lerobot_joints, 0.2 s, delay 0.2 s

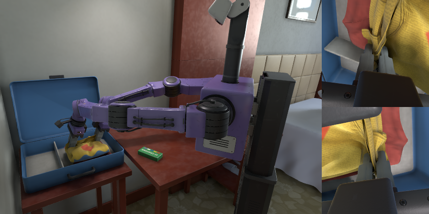R joints 90 -11 66 38 -64 -69 10, 661 73 74, 34 8 -94, 83 -50 25, 10. L joints 87 16 77 44 -76 -75 -66, 728 182 75, 34 7 -94, -82 51 -26, 11. Torso joints 659. Base. Camera -8 846 587, 36 -88 -32, -92 -39 4
{"right_j1.pos": 90.1, "right_j2.pos": -11.4, "right_j3.pos": 65.8, "right_j4.pos": 38.0, "right_j5.pos": -64.2, "right_j6.pos": -69.1, "right_j7.pos": 10.4, "right_grip.pos": 10, "left_j1.pos": 87.1, "left_j2.pos": 15.5, "left_j3.pos": 76.9, "left_j4.pos": 44.4, "left_j5.pos": -75.6, "left_j6.pos": -74.9, "left_j7.pos": -65.6, "left_grip.pos": 11, "t1.pos": 659.1, "forward.pos": 0.0, "left.pos": 0.0, "turn_left.pos": 0.0}

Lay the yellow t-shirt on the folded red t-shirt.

{"right_j1.pos": 89.2, "right_j2.pos": -12.2, "right_j3.pos": 65.8, "right_j4.pos": 35.8, "right_j5.pos": -64.0, "right_j6.pos": -69.1, "right_j7.pos": 9.2, "right_grip.pos": 6, "left_j1.pos": 86.4, "left_j2.pos": 14.6, "left_j3.pos": 76.9, "left_j4.pos": 42.4, "left_j5.pos": -75.6, "left_j6.pos": -74.1, "left_j7.pos": -66.7, "left_grip.pos": 6, "t1.pos": 658.6, "forward.pos": 0.0, "left.pos": 0.0, "turn_left.pos": 0.0}
